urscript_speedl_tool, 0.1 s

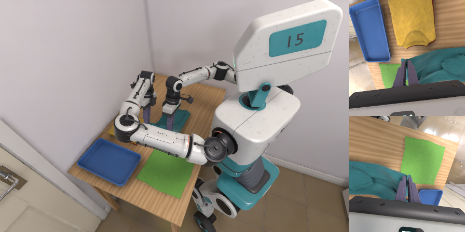R -32 721 567, -10 97 -24, -37 -26 -89, 7. L -161 723 618, -10 97 -24, 37 26 89, 7. Base. Camera 1662, -1 74 68, 100 1 0

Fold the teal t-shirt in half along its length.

speedl(in_tool([0.002, -0.018, -0.010, 0.05, 0.01, 0.00]), a=5) # right
rq_move(242) # right
speedl(in_tool([-0.003, 0.017, -0.011, -0.06, 0.02, -0.01]), a=5) # left
rq_move(241) # left
set_base([0.000, 0.000, 0.00])
